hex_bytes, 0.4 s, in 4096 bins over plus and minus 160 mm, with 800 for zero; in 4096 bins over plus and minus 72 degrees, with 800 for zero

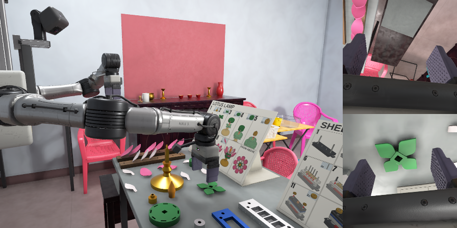R 112 330 706, -1 100 1, -38 -1 92, 88. L -295 101 1093, 0 100 0, -57 0 82, 94. Base. Camera 1178, 0 17 98, 100 0 0

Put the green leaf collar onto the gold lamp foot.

7D27AA834803806815105800800800800800800000800800800
